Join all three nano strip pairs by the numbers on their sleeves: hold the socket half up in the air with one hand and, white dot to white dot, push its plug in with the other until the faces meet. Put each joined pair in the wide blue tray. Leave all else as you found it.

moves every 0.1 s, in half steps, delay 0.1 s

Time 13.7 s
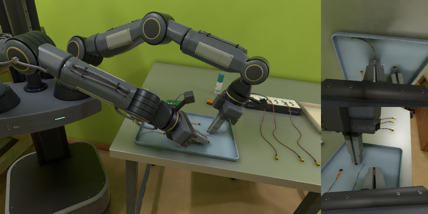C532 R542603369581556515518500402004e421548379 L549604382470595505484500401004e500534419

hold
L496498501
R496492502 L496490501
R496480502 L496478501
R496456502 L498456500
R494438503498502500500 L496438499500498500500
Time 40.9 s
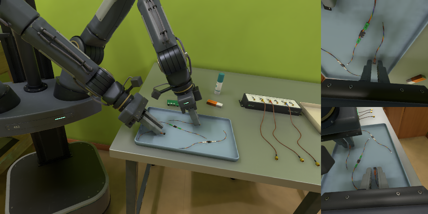C532 R508602377581556483480500402013e404515380 L539603392546589497506500600013e480501445

L498502500
L498500500
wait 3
R498500500500500500487 L498500500500500500487
hold
hold
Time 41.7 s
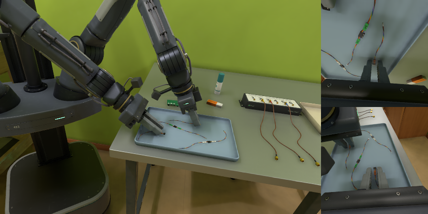C532 R508603377581556483480500402013e404516379 L539604392547588497506500600013e481501444

hold
hold
hold
R498498500 L498498500
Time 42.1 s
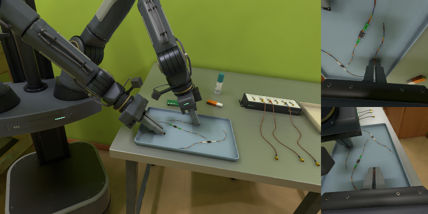C532 R508603377581556483480500402004e404516379 L539604392547588497506500600004e481501444

R498490500 L498490500
R498478500 L498478500
R496456501 L498458500
R492440501e477462543 L496444501500496500500
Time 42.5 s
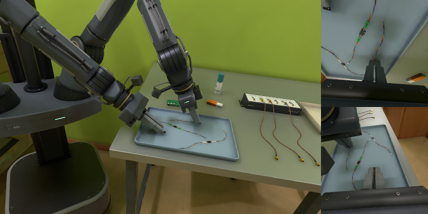C532 R508600377581556483480500402004e404514380 L539601392547588497506500600004e480500445

R477430497500504500500e466452553 L494442499500484500500
R465432490500508500500e460450551 L491450493500468500500
R466448484500510500500e465460543 L488468487500448500500
R474464485500510500500e479474537 L484482486500430500500
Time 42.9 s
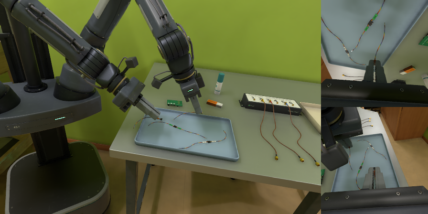C532 R504587375581556481477500403004e397505389 L538590391546589504491500600004e476498447

R494484487e496492531 L482492484500418498500
R509492491 L480492484502416498500
R514498496 L480494482502416500500
R510498499 L477494481500414500500
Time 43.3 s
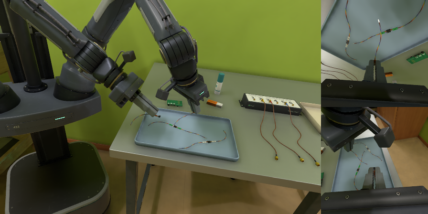C532 R503584373580556478473500404004e395502395 L535589387537588528439500579004e479502435

L475494481500414500500
L475492481500416500500
L475492479500416500500
L477494479500416500500
